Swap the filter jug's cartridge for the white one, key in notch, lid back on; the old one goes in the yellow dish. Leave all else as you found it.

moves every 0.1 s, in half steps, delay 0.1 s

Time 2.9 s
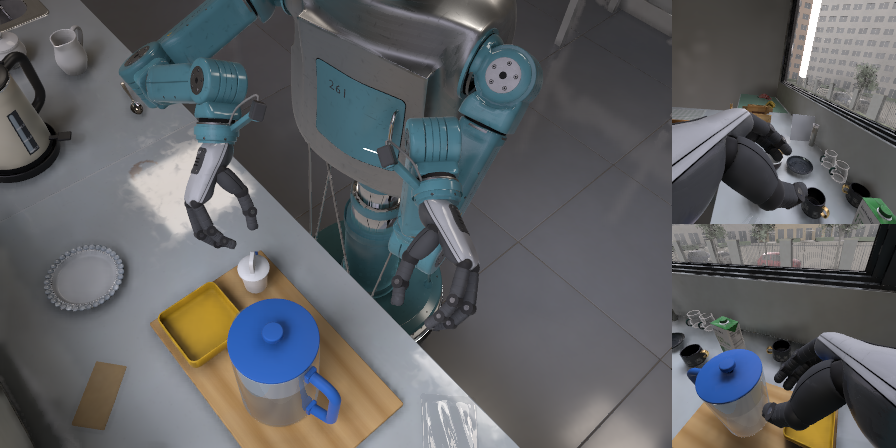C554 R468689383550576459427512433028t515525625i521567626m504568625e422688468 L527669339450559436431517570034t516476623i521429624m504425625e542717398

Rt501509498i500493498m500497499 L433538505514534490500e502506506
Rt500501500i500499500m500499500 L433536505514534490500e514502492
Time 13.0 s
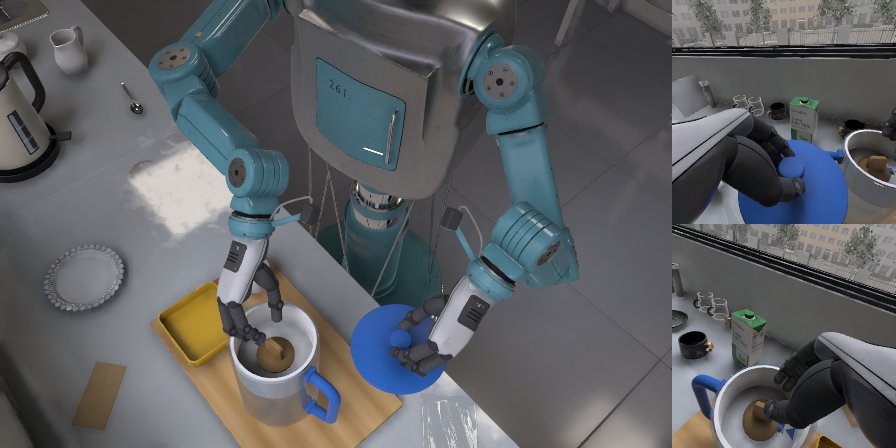C554 R479702350535589470435500424023t515528624i521566625m504566625e442671447 L528694340443581514521497598023t515474624i522435625m504438625e594712387

hold
R504518499500498500500t500502500i500499500e498498501
R507538496500496500500t501506499i500496499m500498500e501498498
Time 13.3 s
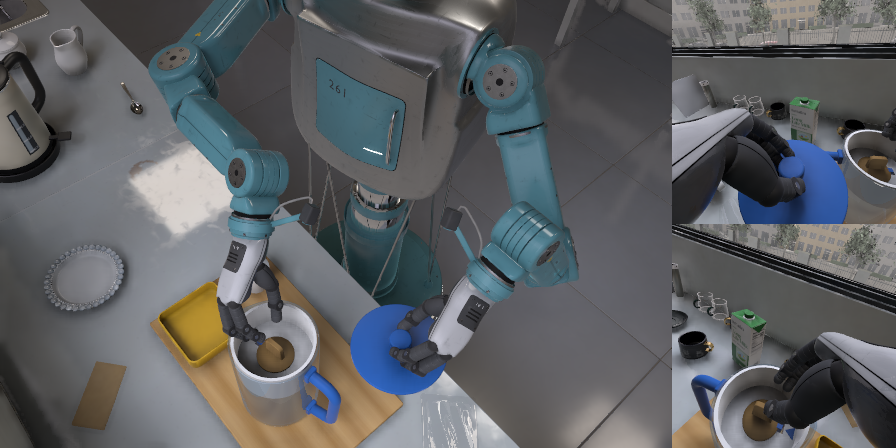C554 R479702350535589470435500424023t515528624i521566625m504566625e442671447 L528694340443581514520497598023t515474624i522435625m504438625e593712387

R509550494500496500500t500502500i500499500m500499500e503500497
R509548494t500505499i500497500m500498500e507502496
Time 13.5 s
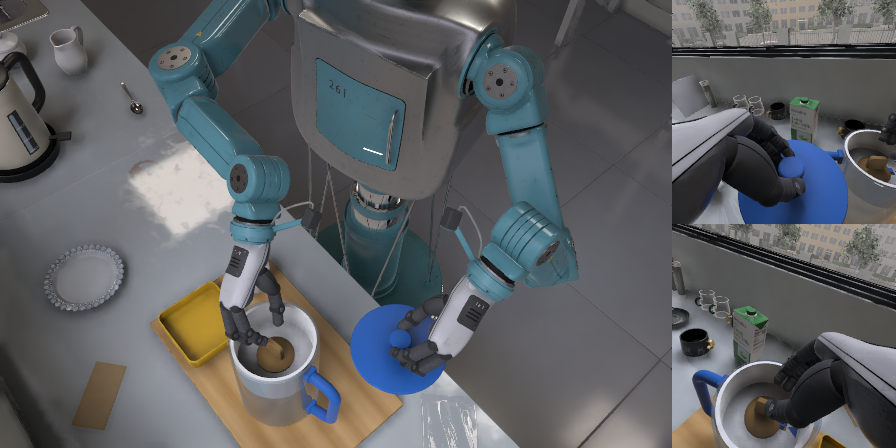C554 R480706350535589471436500423021t515530624i521565625m504566625e442671446 L528694340443581514520497598023t515474624i522435625m504438625e593712387

R507542494t500502500i500497500m500496500e509508496
R507534494t500503500i500496500
